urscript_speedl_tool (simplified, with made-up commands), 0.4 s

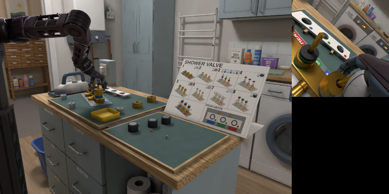R -264 283 1184, -1 100 0, 79 1 62, 44, tips 12 13 104, 20 69 105, 5 70 105, -8 34 49, -18 33 44. Base. Camera 372, 0 27 96, 100 0 0

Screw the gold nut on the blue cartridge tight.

speedl(in_tool([0.000, 0.001, -0.001, -0.01, -0.01, 1.48]), a=5)
rq_move(162)
set_thumb([0.000, 0.000, 0.000])
set_index([0.000, 0.000, 0.000])
set_middle([0.000, 0.000, 0.000])
set_ring([0.000, 0.001, -0.003])
set_little([-0.001, 0.003, -0.001])
set_base([0.000, 0.000, 0.000])
